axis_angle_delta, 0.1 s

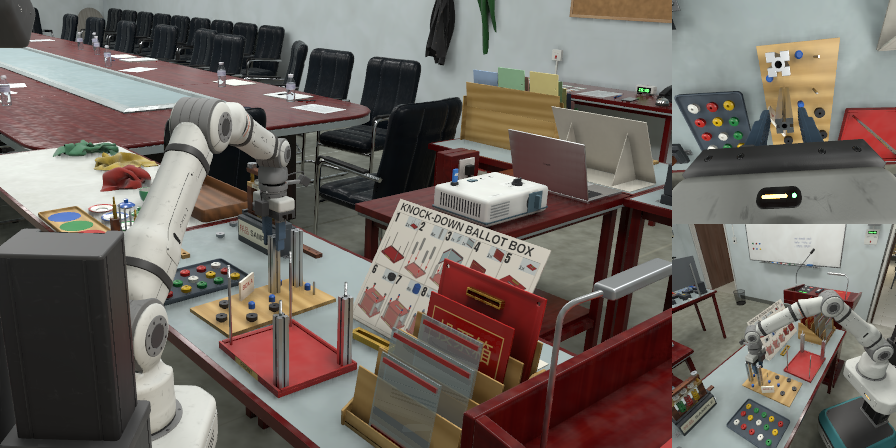R 677 -174 143, 0 0 -100, -75 -66 0, 39. Base. Camera -964 -350 755, 95 2 -32, 2 -100 2

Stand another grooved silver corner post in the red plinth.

position: 0.0 0.0 0.0; gripper: 0.0
base: 0.0 0.0 0.0
